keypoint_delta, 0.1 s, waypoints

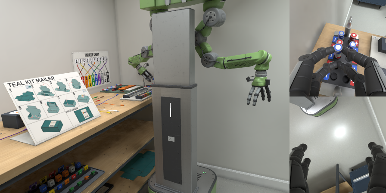R 665 333 1206, 0 100 0, 87 0 50, 126, tips 18 -74 147, 18 74 147, -18 74 147, -18 -74 147. L 47 279 1977, 68 72 -14, -21 1 -98, 12, tips 18 14 146, 18 -14 146, -18 -6 145, -18 4 145. Base. Camera 370, -1 22 98, 100 5 0

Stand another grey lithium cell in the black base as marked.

R500500500 L498515496507498515501498493t500486494i500520491m500519491r500482490 B500500500
